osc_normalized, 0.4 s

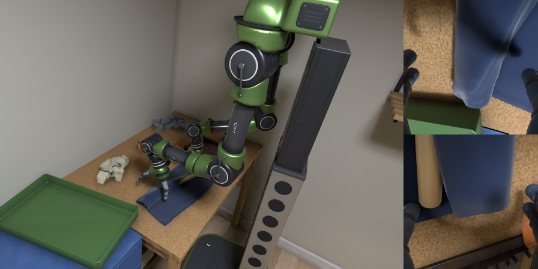R 337 -91 45, 30 -4 -95, 94 -13 30, 124, tips 0 -71 145, 12 70 147, -12 70 147. L 405 152 64, 24 -3 -97, -96 14 -24, 123, tips 0 71 146, 12 -69 146, -12 -70 146. Base. Camera -36 956 939, 25 -81 -52, -92 -37 13

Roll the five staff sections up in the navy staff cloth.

[0.050, 0.171, -0.016, 0.004, 0.015, 0.000, -0.96, 0.000, 0.000, 0.000, 0.000, 0.000, 0.000, 0.000, 0.000, 0.000, 0.031, -0.001, -0.087, -0.005, -0.011, 0.000, -0.97, 0.000, 0.000, 0.000, 0.000, 0.000, 0.000, 0.000, 0.000, 0.000, 0.000, 0.000, 0.000]
